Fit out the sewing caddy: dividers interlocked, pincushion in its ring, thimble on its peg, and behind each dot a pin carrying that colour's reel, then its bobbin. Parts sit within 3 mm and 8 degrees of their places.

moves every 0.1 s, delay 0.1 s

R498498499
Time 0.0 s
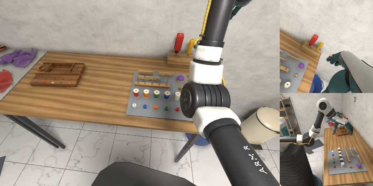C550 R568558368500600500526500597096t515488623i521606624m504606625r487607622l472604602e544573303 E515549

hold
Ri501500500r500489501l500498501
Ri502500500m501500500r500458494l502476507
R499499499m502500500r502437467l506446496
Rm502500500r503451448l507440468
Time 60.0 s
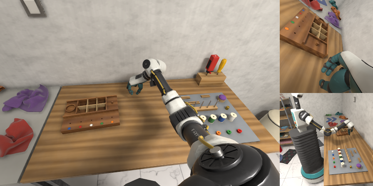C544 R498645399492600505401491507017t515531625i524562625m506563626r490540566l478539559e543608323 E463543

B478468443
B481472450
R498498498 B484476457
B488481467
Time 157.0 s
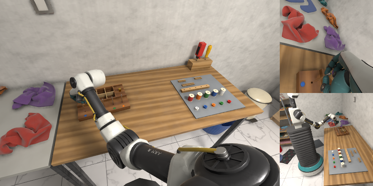C544 R427640371493600506404491525000t517537606i519553608m507545565r490542557l478542552e493613299 E463543

hold
hold
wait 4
R500498499
hold
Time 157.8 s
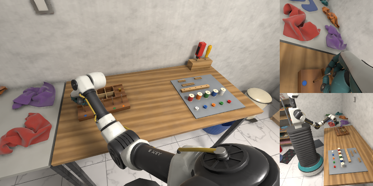C544 R427642372493600506403491524000t517537606i519553608m507545565r490542557l478542552e494613299 E463543

hold
R500500499
R499501500
R499502500
R499501500
R500502499
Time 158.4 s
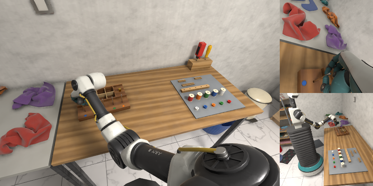C544 R427643372493600506403491525000t517537606i519553608m507545565r490542557l478542552e494613299 E463543

R499502499
R500502498
R500501498
hold
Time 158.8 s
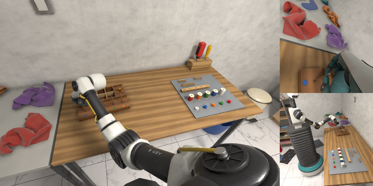C544 R427645372493600506403492525000t517537606i519553608m507545565r490542557l478542552e494613299 E463543

R499499499
hold
hold
hold
R500501499499500500500
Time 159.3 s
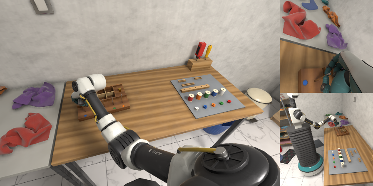C544 R427645372493600506403491524000t517537606i519553608m507545565r490542557l478542552e494613299 E463543

R500504500498500501500
R501505500
R501504499
hold
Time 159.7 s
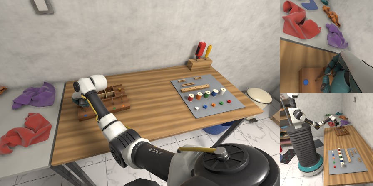C544 R427647372492600504404491525000t517537606i519553608m507545565r490542557l478542552e495613300 E463543

hold
hold
Rt501502499i500498499
R499497499t500500499i500499500
Rt500498500i500502500
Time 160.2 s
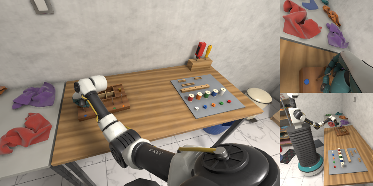C544 R427648372492600504404491525000t518536606i519553608m507545565r490542557l478542552e495614300 E463543

R500496499t500495501i500504499
R500493498t500494501i499509499m500499502r500500502l500500502
R500488498t500496500i499507500m500499505r500498503l500498504
R500480498t500500499m500499507r500499506l500499503
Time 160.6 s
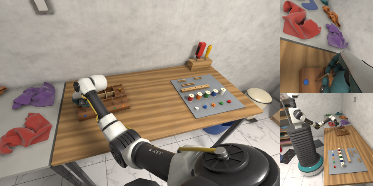C544 R427646372492600504404491525005t517532607i519558607m507545565r490542558l478542553e495613300 E463543

R500473499t500502500m500500506l501498503
R500472499m500500504r500500504l501499503
R499477499
R499486499r500500502l500500502
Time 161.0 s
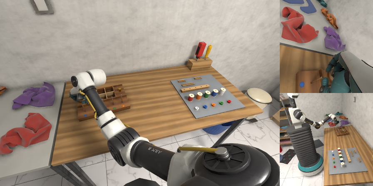C544 R427638372492600504404491525006t517532607i518562608m507544573r490540564l479539557e494612301 E463543

hold
Rm499500501
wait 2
Rt500499501i499501502m500500501
Rt501493507i499510511m500501511
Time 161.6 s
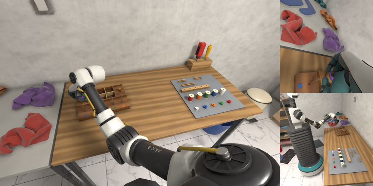C544 R427634372492600504403491525006t517532607i518562608m506543574r490540566l478539559e493611302 E463543

Rt501480516i500525517m499513533
Rt498464516i504536513m498544547
Rt500469509i506527505m501557536
Rt497479500m502545515
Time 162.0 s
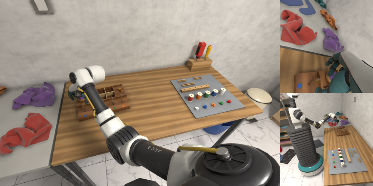C544 R427635372492600504403491525066t517503626i520597626m504571620r490540566l478539559e493611302 E463543

Rt498490497i503506498m502523501
hold
hold
Rt500499500
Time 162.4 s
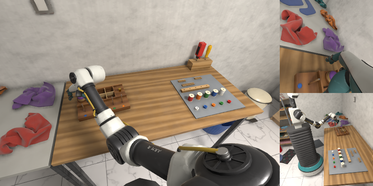C544 R427635372492600504403491525096t515488623i523603625m506605626r490540566l478539559e493611302 E463543

hold
B499495497
B496486491
B492476484
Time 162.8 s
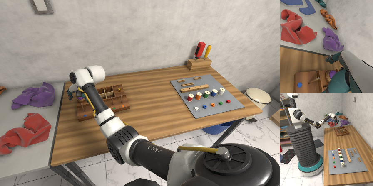C544 R427635373492600504403491525096t515488623i523603625m506606625r490540566l478539559e494611302 E463543

B489468478
B488462474
B486457472
R500499499 B485455470
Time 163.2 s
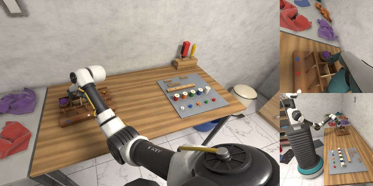C544 R427634372492600504404491525096t515488623i523603625m506606625r490540566l478539559e491611301 E463543

B485455470
B487459472
B488463475
B490470480
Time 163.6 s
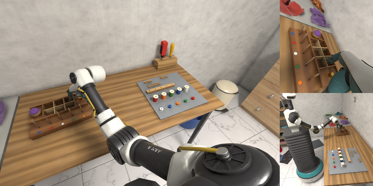C544 R427635372492600504404491525096t515488623i523603625m506606625r490540566l478539559e490611300 E463543

B493479486
B497488492
hold
hold
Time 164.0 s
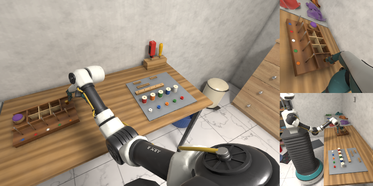C544 R426634372492600504404491525096t515488623i523603625m506606625r490540566l478539559e491611301 E463543

hold
hold
hold
hold
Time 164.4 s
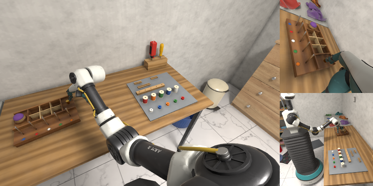C544 R427635372492600504403491525096t515488623i523603625m506606625r490540566l478539559e493611302 E463543

hold
hold
hold
hold
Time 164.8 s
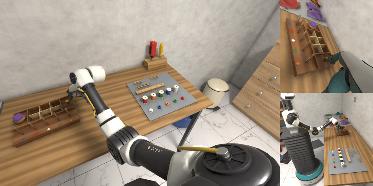C544 R427635372492600504403491525096t515488623i523603625m506606625r490540566l478539559e493611302 E463543

R511498502500502500500t500505501i500496500m500494500
R524498507500505500500t500511501i500489500m500488500
R538499512500509499500t500512501m500488500
R546500515500511499500t500512500i500495498m500488500
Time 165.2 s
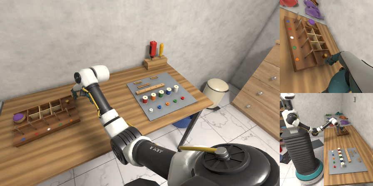C544 R433635374492600504405491529084t515496624i523593627m506597625r490540566l478539559e496613302 E463543

R551501517499512499500t500512500i500492499m500488500
R554502518499512499500t500512500i500488500m500488500
R555502518499512499500t500504500i500497500m500499500
R554503518500512499500t500503500i500497500m500496500
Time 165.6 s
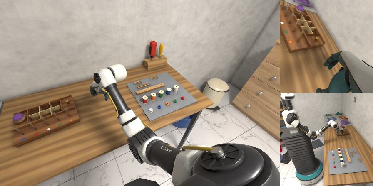C544 R454636382494600504411493545056t515511624i523582625m506582626r490540566l478539559e510619305 E463543

R553503518500512499500m500498500
R554503518499512499500t500506500i500495500m500495499r500500498l500500498
R555502518499513499500t500501500i500499500m500499500r499500500l501500500
R554502518499513499500t500505500i500497500m500497500r500500499l501500500
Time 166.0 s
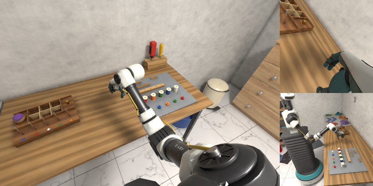C544 R477637390496600504420494560051t515514624i523580625m506579625r490540565l478539558e528621309 E463543

R553502517500512499500t500499500i501500500m500501500r500500501l500500501
R554502518500512499500m500501500l500500501
R554503518499512499500i500501500
R554503518499513500500
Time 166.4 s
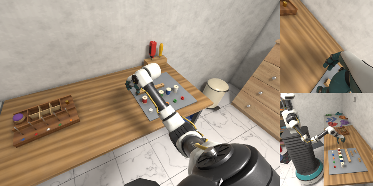C544 R499639398498600504432495573051t515514624i524580625m506580625r490540566l479539559e548619312 E463543

R554502518499513500500
R555502518500513499500
R555502518500512499500
R554503518499512499500
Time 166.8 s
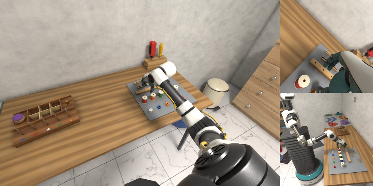C544 R521641406499600503446497584051t515514624i524580625m506580625r490540566l479539560e565612313 E463543

R554502518499512500500
R554502518499513500500
R555502518500513499500
R554503518500512499500
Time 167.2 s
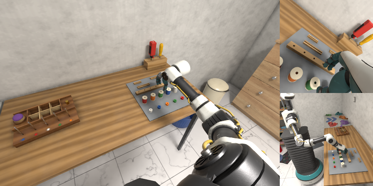C544 R543643414499600501462499592051t515514624i524580625m506580625r490540566l479539560e577604314 E463543

R549503516500511499500
R543502514500510500500
R533502510499508500500
R522501507500505499500
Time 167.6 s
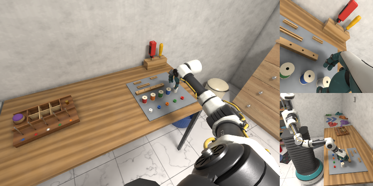C544 R563645421499600500476500597051t515514624i524580625m506580625r490540566l479539560e579598317 E463543

R511501503500503499500
hold
R500498498
hold
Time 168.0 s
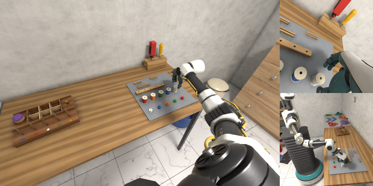C544 R567646423500600500480500598051t515514624i524580625m506580625r490540566l479539560e578598318 E463543

hold
hold
R499505498t500505500i500495500m500495500
R499512498
R499516498t500505500i500495500m500495500
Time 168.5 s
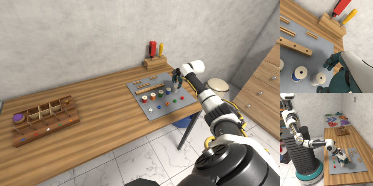C544 R567647422500600500480500598046t515516625i524577625m506577625r490540566l479539560e578598318 E463543

R499514498t500504500i500495500m500495500
R500510498t500504500i500495500m500495500
R500506498t499504500i500495500m500495500
Rt499504500i500495500m500495500
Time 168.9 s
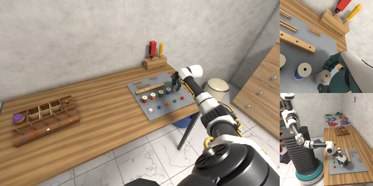C544 R567653422500600500480500598035t516521625i524571625m506571625r490540566l479539560e575600318 E463543

Rt500505500i500495500m500495500
Rt500505500i500495500m500495500
Rt500502500i500495500m500495500
Rt500503499i500499499m500499499
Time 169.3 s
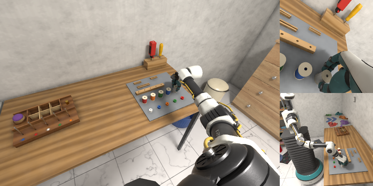C544 R567654422500600500480500598026t515525625i524566626m506566626r490540566l479539560e575601318 E463543

Rt501508498i500498499m500498499r500500499l500500499
Rt501513497i499497499m500496498r500500497l500500497
R499495498t501513497i499495499m500494498l501500497
R499488498i499494499r500500497l501501497
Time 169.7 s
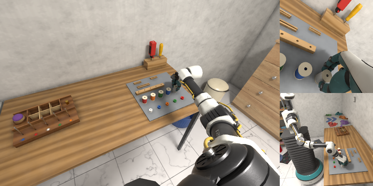C544 R567654422500600500480500598024t515526624i524566625m506566625r490540564l479539558e575601318 E463543

R500478499r500500497l501501498
R500469499r500500497l500500498
R500466498i499494498r500500497l500500498
R500470498
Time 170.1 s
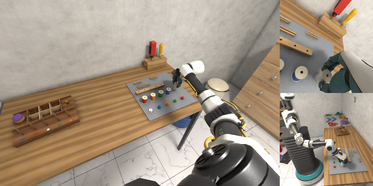C544 R567645422500600500480500598024t515526624i524565626m507566625r490540561l479540555e578598318 E463543

R500478498r500501497l500501498
hold
R499496498
Rr499501498l500501499
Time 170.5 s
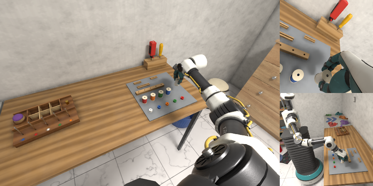C544 R567638422500600500480500598024t515526624i524565625m507566625r490541557l479541552e581594318 E463543

hold
B500501501
B498508511
B494521528
B491534544
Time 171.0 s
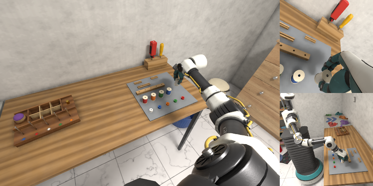C544 R567639422500600500480500598024t515526624i524565625m507566625r490542556l478542551e580594317 E463543

B489541552
B489541552
B491532541
B495517524
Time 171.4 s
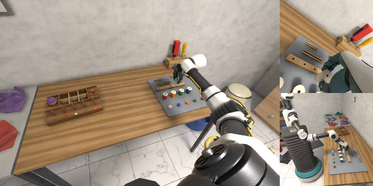C544 R567637422501600500480500598024t515526624i524565625m507566625r490542556l478542551e583594318 E463543

hold
hold
hold
hold
